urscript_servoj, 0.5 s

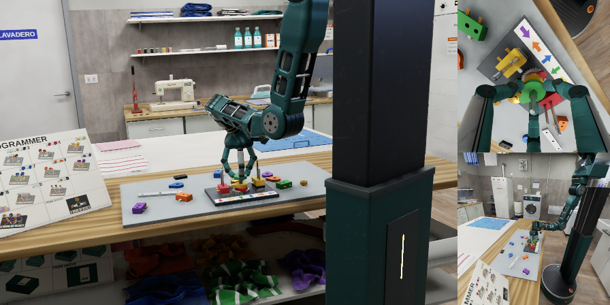R joints -5 9 93 -42 -103 -93, 430 -45 87, 0 -1 -100, 3 100 -1, 37, tips 0 -27 152, 23 13 152, -23 14 152. Torso joints 835. Base. Camera -599 735 473, 79 -57 -23, -59 -80 -5
servoj([-0.0799, 0.1610, 1.6163, -0.7247, -1.7940, -1.6257])
rq_move(191)
set_thumb([0.000, -0.027, 0.152])
set_index([0.023, 0.013, 0.152])
set_middle([-0.023, 0.014, 0.152])
set_torso([0.835])
set_base([0.000, 0.000, 0.0000])

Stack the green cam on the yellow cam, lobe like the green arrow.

servoj([-0.0796, 0.1582, 1.5522, -0.7155, -1.7417, -1.5799])
rq_move(217)
set_thumb([0.000, -0.015, 0.147])
set_index([0.011, 0.002, 0.146])
set_middle([-0.010, 0.001, 0.145])
